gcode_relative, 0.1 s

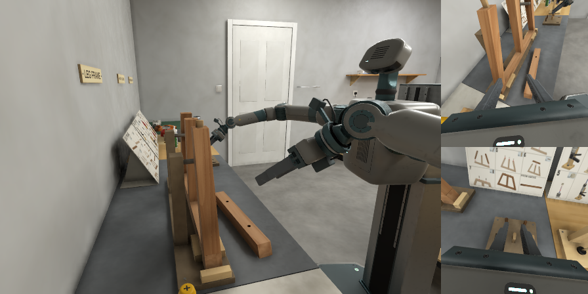R 788 -594 96, 74 20 -64, 25 -97 -1, 34. L 537 324 280, 56 -52 -64, -71 -70 -6, 68. Base. Camera 664 898 514, 0 -97 -26, -100 0 -1

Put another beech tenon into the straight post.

T1 G91 G1 X0.1 Y0.0 Z-0.3
